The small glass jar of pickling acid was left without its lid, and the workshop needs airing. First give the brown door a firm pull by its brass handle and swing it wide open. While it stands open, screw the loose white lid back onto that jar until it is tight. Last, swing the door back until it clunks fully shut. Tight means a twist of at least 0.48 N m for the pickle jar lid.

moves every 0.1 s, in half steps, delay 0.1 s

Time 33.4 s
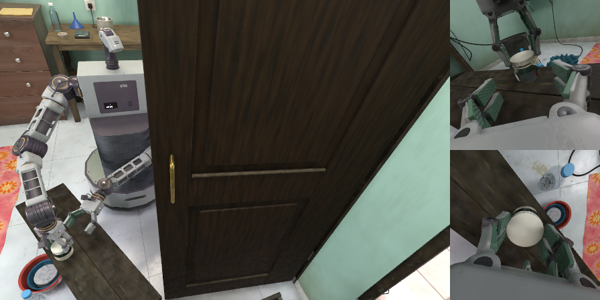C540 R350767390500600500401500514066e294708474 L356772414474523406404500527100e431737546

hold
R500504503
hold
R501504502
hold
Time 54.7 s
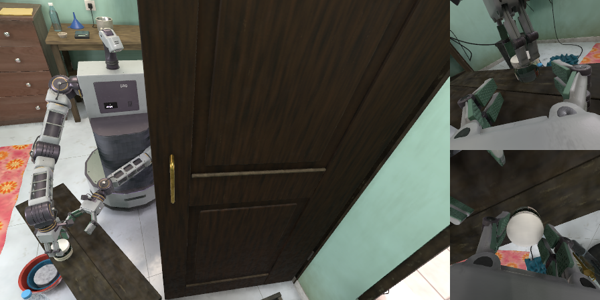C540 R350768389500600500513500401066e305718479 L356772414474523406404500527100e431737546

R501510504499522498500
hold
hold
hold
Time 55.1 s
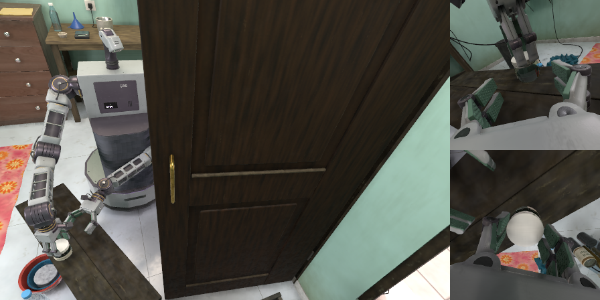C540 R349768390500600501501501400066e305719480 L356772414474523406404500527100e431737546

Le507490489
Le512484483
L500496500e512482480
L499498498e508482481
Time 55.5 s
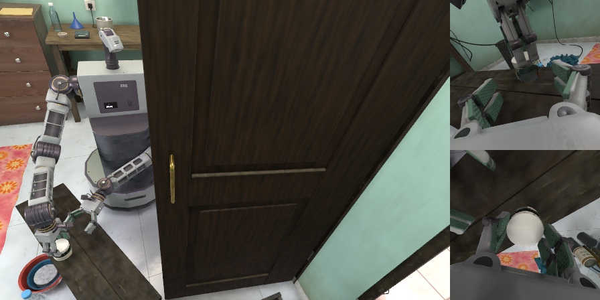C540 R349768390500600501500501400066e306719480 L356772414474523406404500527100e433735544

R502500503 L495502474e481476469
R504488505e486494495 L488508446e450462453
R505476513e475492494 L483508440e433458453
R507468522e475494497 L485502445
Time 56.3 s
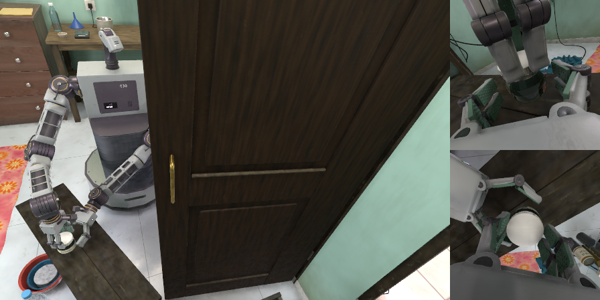C540 R352763397500600500500500400066e297718480 L353775399474522406404500527100e418724532

R505490516e493496498 L500494503
R502494509e500498497
hold
hold
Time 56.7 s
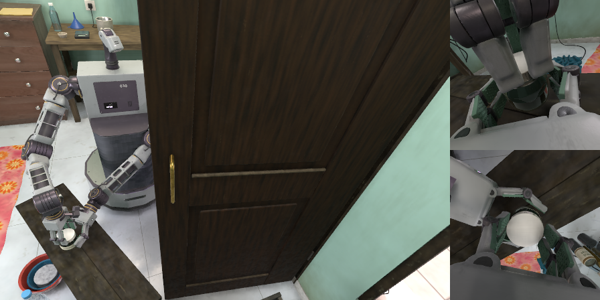C540 R353762399500600500500500400066e294718480 L352775399474523406404500527086e418724532

L501496502500500500472
hold
L501494504
hold
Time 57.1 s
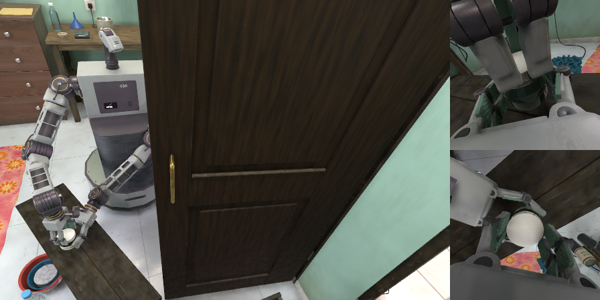C540 R353762399500600500500500400066e294718480 L352775399474523406404500527072e418724532

hold
hold
hold
hold
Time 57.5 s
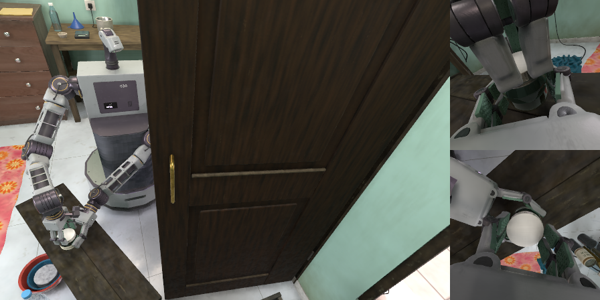C540 R353762399500600500500500400066e294718480 L352775399474523406404500527072e418724532

R501496502500514500500e499492496
R501496502500526500500e495488491
R500494500500532500500
R498494501500534500500
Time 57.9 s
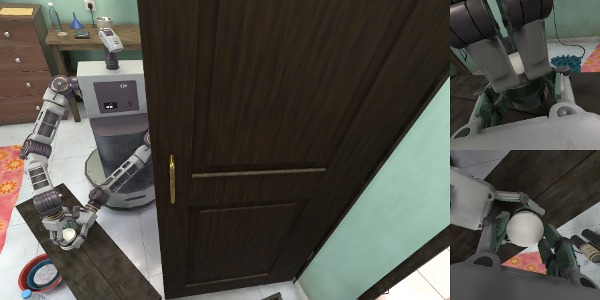C540 R353762399500600500489500401066e293717480 L353775399473523406404500528072e419724532

R498494501498534501500
R501496502498532501500
R500496500500522500500
hold
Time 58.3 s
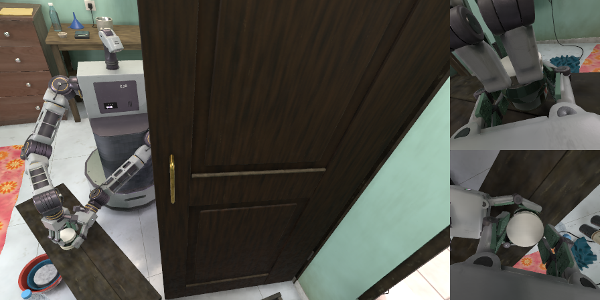C540 R353762399501600500469500405066e294718480 L353775399472523407404499529072e419724532

R500496500498506501500
hold
L501494502500494500522
hold
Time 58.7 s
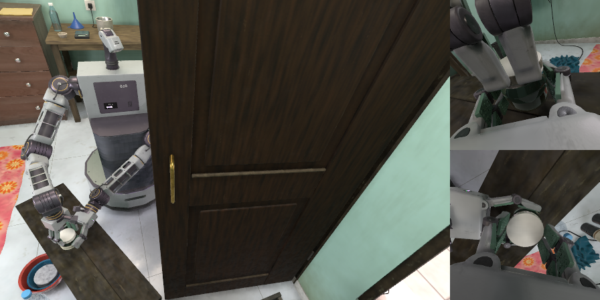C540 R353762399501600500468501405066e294718480 L352775399472523407404499529072e419724532

hold
hold
hold
R499496496500494500500
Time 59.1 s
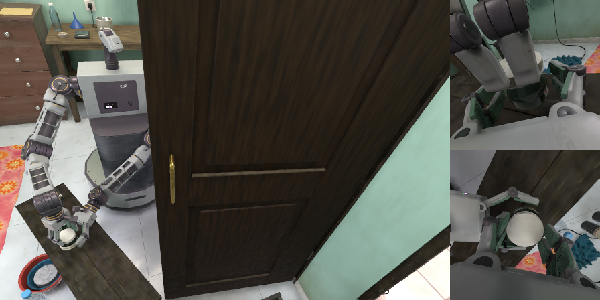C540 R353762399500600500465500406066e294718480 L352775399474523406404500527094e418724532

R496498488500488500500
R492500481500482500500
R490502477500478500500
R490502475500474500500
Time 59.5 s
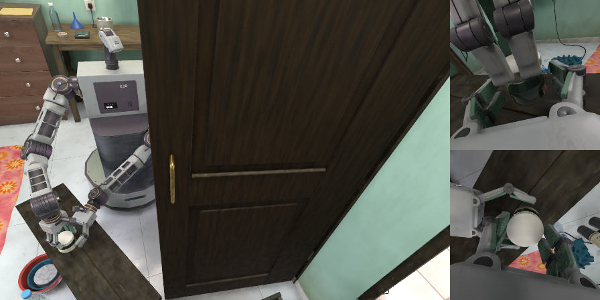C540 R352763396500600500475500403066e295717479 L352775399474523406404500526094e418724532

R489502473498474501500
R491506479498480501500
R495512487497486500500
R498514494
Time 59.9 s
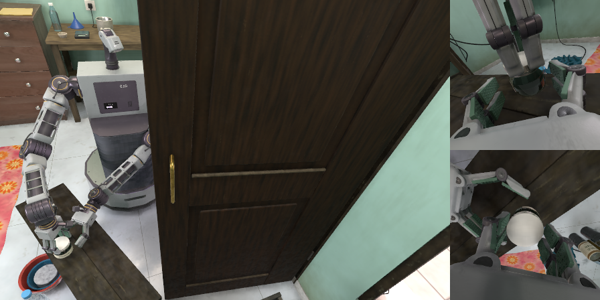C540 R350765390500600500492500400066e297713476 L352775399474523406404500526094e418724532

R500514500500498500500
R501506502
R500502503500500500517
hold
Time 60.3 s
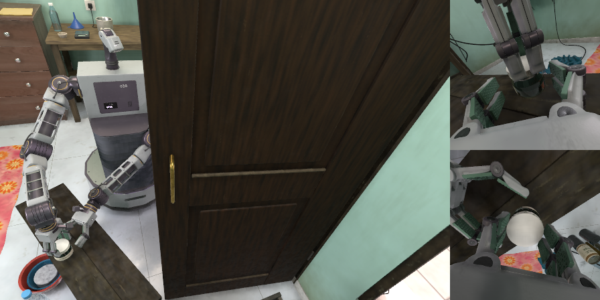C540 R350768390500600500494500400066e297713476 L352775399474523406404500526094e418724532

hold
hold
hold
hold
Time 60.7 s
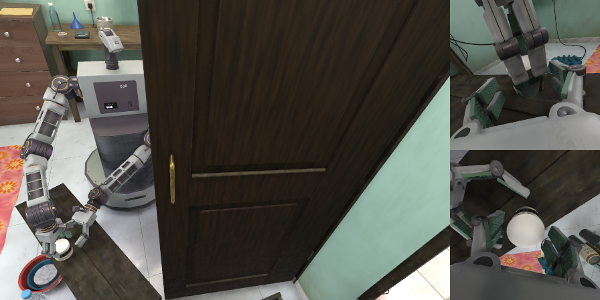C540 R350769390500600500494500400083e297713476 L352775399474523406404500526094e418724532

hold
hold
L501496504
L501494504
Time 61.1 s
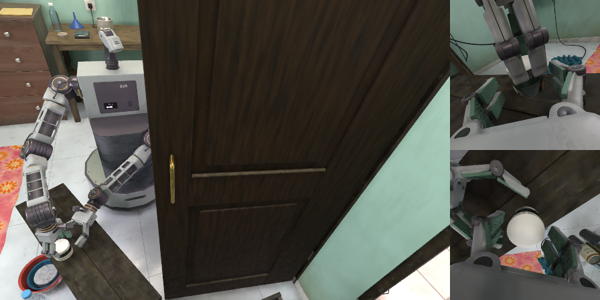C540 R350769390500600500494500400083e297713476 L352775399474523406404500526094e418724532

hold
hold
hold
R501478502 L506492521
R500458503 L514486537
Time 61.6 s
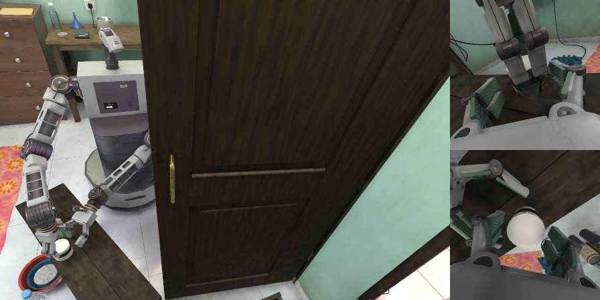C540 R350769390500600500494500400083e297713476 L353775399474523406404500526094e419725532

R498440504494500499500 L530476538503492500500e552528528
R494432505490500497528 L540464525507486502500e544520524
R485434507482500494500 L553458512512480503500e541506511
R480444510474500493500 L568456500515474503500e538492496
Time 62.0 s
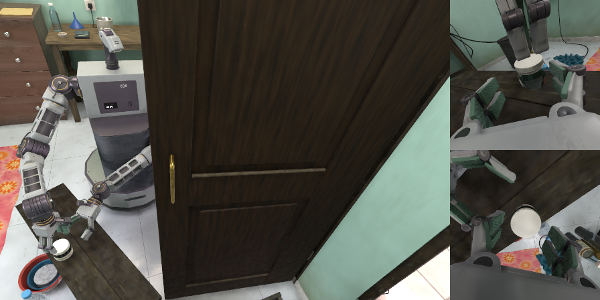C540 R349758390501600496494496400083e293712476 L358771406479526406402498521094e430730537

R475448514468500492500 L578452495517470502460
R473446514467500490500 L583446493518466501460
R473446514466500489500 L588440492519464498460
R475448514464500490500 L592432491516464498460
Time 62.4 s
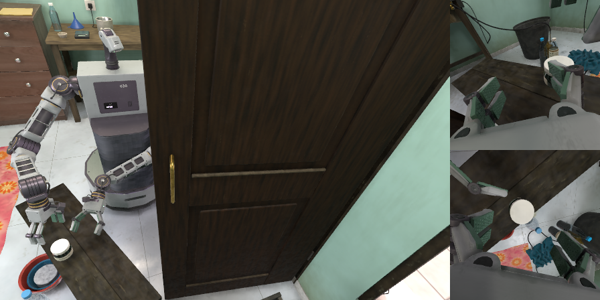C540 R345748392506597477493478403111e277715483 L371763406495536407400495504091e438728536

R477450513467500490500 L592428491513466495460
R479456512473500491500 L591424490512468493460
R482464509478500494500 L590422488508468491467
R489474509485500497500 L587418485504470492500
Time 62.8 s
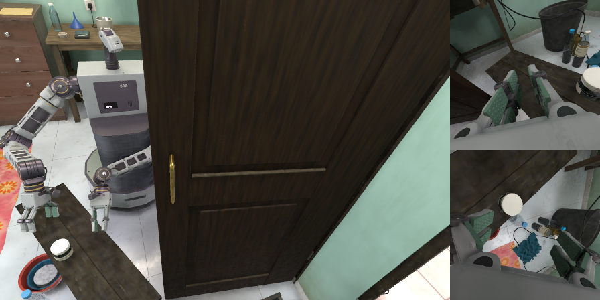C540 R339737395514586452490453412111e263716491 L392748403521547414403500476014e442722533

R494482505490500497500 L583416483500472490500
L580412483499474488500
L574412480496476488500
L574410478493478488500
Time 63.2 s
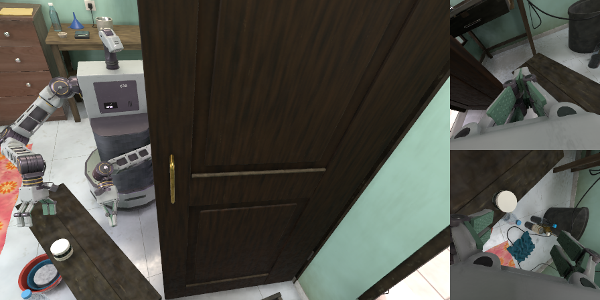C540 R337733396515582445489446417111e258716494 L410731400541546421410507457000e444715528

L570408476489480486500
L567408475485482487500
L565406472483484488500
L561404470480486488500
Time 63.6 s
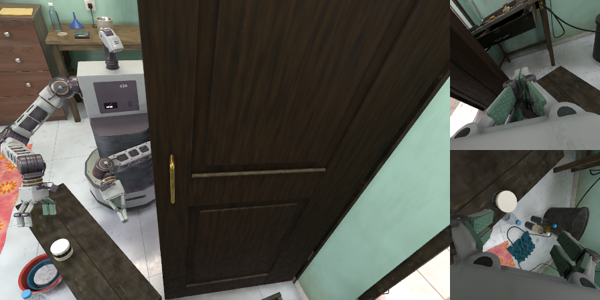C540 R337733396515582445489446417111e258716494 L423715395555537425417511445000e445706523

L558402470477488487500
L555404470475488487500
L554402468473488488500
L551402468471490489500
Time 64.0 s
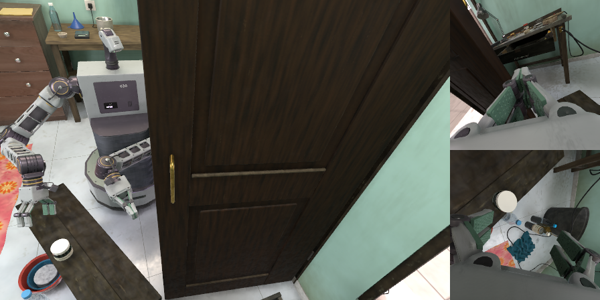C540 R337733396515582445489446417111e258716494 L436695388565521427424509435000e444696518

L549414469475494491500
L551436471482496494500
L551458471489498496500
L546474474
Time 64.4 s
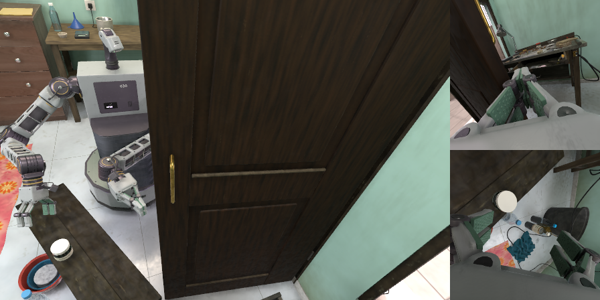C540 R337733396515582445489446417111e258716494 L449675379571502430430501429000e441685514

L540484479
L532488483
L523492490
L509496498
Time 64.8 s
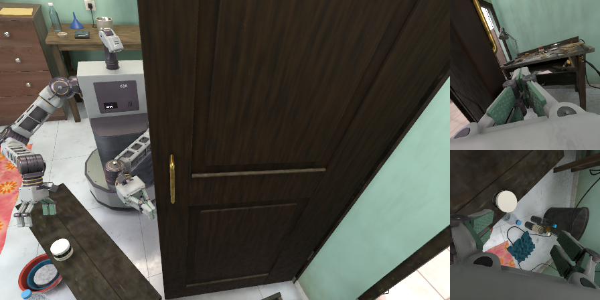C540 R337733396515582445489446417111e258716494 L458671373572499430430501428000e436678512

hold
L501498504
hold
hold
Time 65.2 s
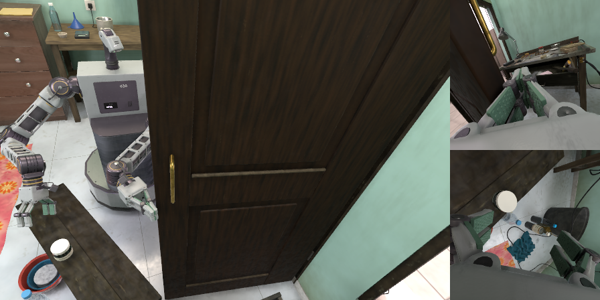C540 R337733396515582445489446416111e258716494 L459671372571500430430501429000e435677512

hold
hold
L501498507
hold
hold
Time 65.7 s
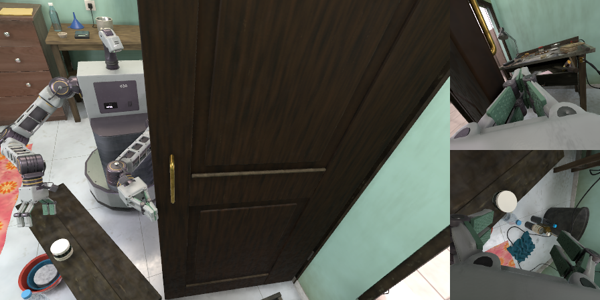C540 R337733396515582445489446416111e258715494 L459671372571500430430501429000e435677512

L502496506
hold
L502496509
L502496522498498501500
L503496536
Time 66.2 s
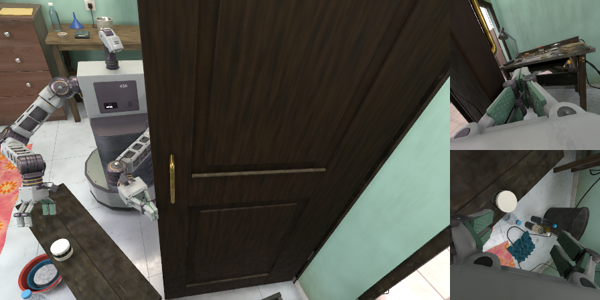C540 R337733396515582445489446416111e258715494 L459671373571500430430501429000e436678512

L504498548498496501500
L504498563500492500500
L502500574500488500500
L501506583500486500500
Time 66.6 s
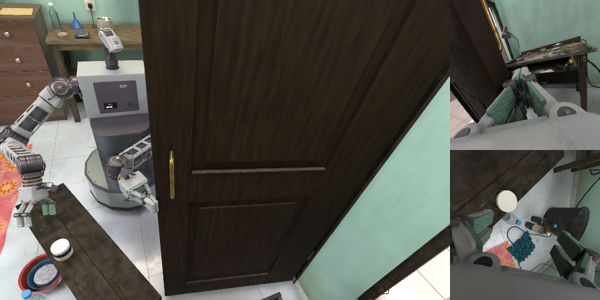C540 R337733396515582445489446416111e258715494 L457671382573500432432500427000e447686516

R500496503 L503514592500486500500
L505524603500484500500
R501496502 L508534611501482502500
L511544611502482503500
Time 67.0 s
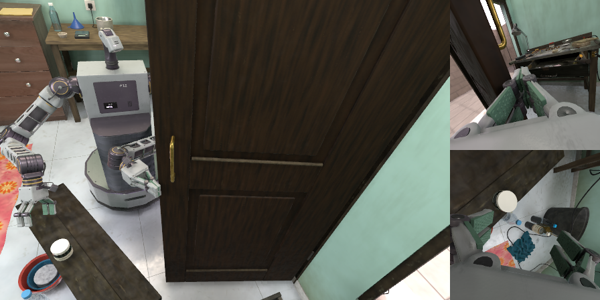C540 R337733396515582445489446416111e258715494 L456673398578500437437499422000e458696523

L510552609502482503500
L509554605502484506500
L507558603505484509500
L512562603507484512500
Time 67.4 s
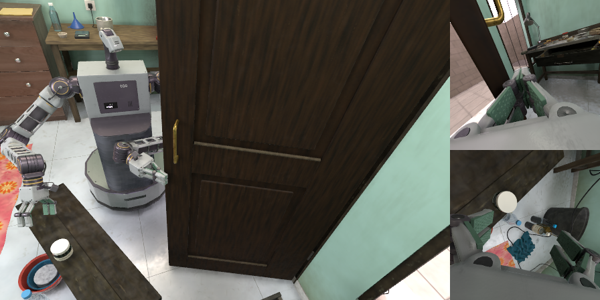C540 R337733396515582445489446416111e258716494 L458684424585504447447499415000e467707533

R501496502 L515566600507486512500
L518568598507486515500
L520570596507486515500
L520570594507488515500
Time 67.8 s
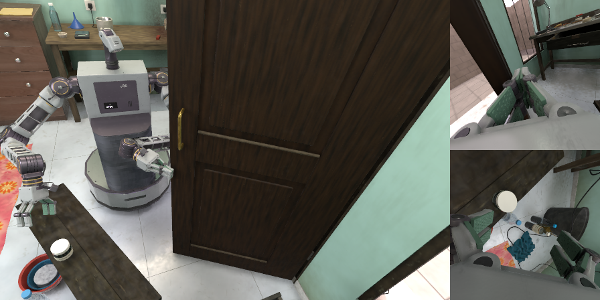C540 R337733396515582445489446416111e258716494 L460698445588515455455499411000e473716545

L521568588508488517500e512542561
L520564581508488517500e492556565
L522566580508490517500e480566574
L524570583506490518500e481562583
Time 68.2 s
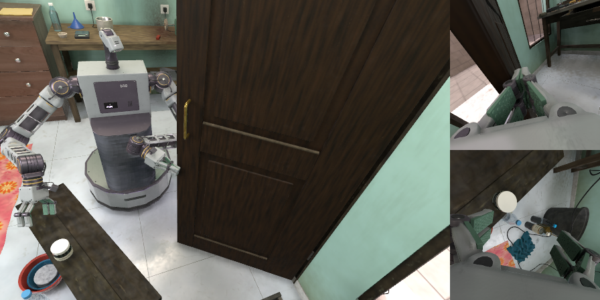C540 R337733396515582445489446417111e258715494 L464711461589526462461499408000e475726558

L528572587506488518500e488552588
L530572591506488518500e495538591
Re506508501 L533572591508490519500e506524592
L536570591506490521500
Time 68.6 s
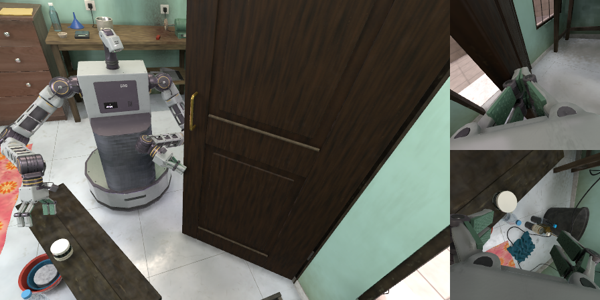C540 R337733396515582445489446416111e258715494 L470728481586541471468499405000e473737577

L538568590506490521500
L540566590506490521500
L545562589506492521500
L550556590506492521500
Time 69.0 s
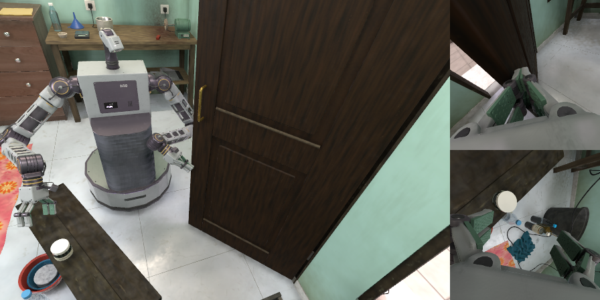C540 R337733396515582445489446417111e259716494 L478743501581555478474499403000e476738599

L552548586505492519500
L551540582502492516500e512464593
L549532576503492513500e508464585
L548522571503492510500e508460575
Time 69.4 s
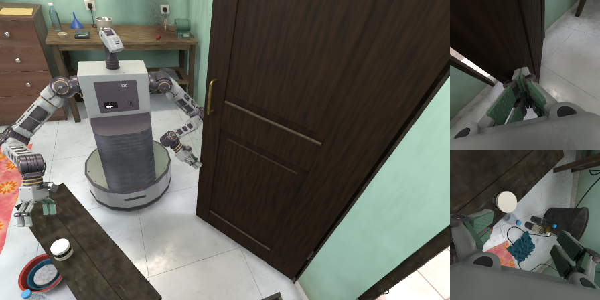C540 R337733396515582445489446417111e259716494 L488754519573566484479499402000e480731622

L549514566503494510500e507456568
L549510563502494509500
L548506561502494506500e493462562
L550502560501496504500e461488564
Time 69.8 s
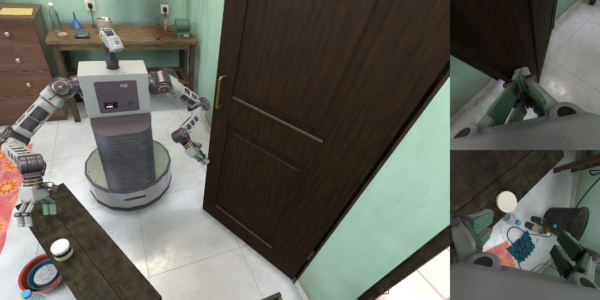C540 R337733396515582445489446417111e259716494 L498758532569572488483500401000e482721638

L554500562500496503500e430514563
L561500569501494502500e434508559
R498496501 L570500573503494500500e454488554
L576498575502494499500
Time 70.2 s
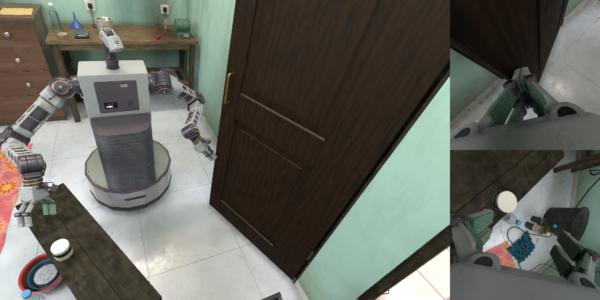C540 R337733396515582445489446417111e259716494 L511759546566574490486499401000e470720652

L584498579500494497500
L590498577500494497500
L595498576502494499500
L596496570500494500500e466512509
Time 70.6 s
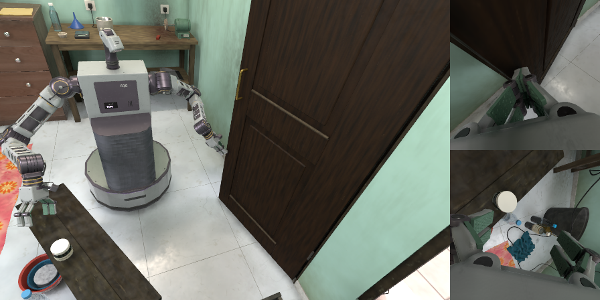C540 R337733396515582445489446417111e259716494 L528759562567574493489500401000e463714663

L597496569e469524499
L599496565500496497500e492510496
L601496561e515494496
L602496555e525490493
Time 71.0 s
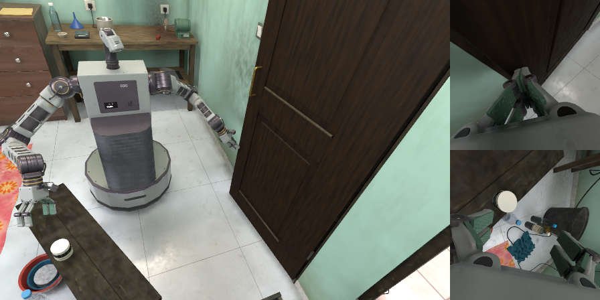C540 R337733396515582445489446417111e259716494 L549759576566575494492500400000e458715665

L597498549500498500500
L581496538
L559496527
L531496514
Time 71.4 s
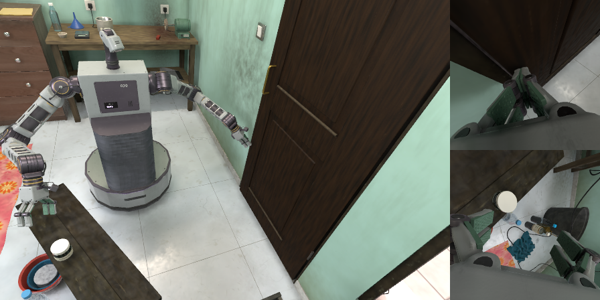C540 R337733396515582445489446417111e259716494 L570760587566575495493500400000e463713664

hold
L511496504500498497500
hold
L507496502
L491494502
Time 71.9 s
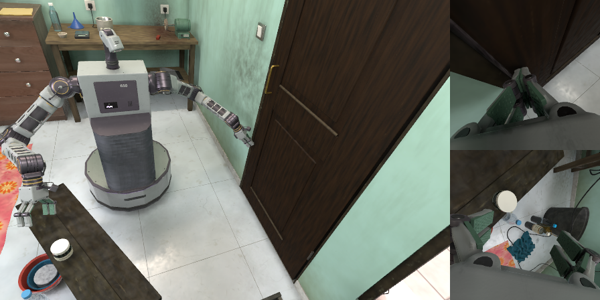C540 R337733396515582445489446417111e259716494 L573760588566575495493500400000e465712663

L469492499500500497540e478512504
L435492492500500500540e450538501
L416490490500500500540e437540504
R498498501 L412490488500500500540
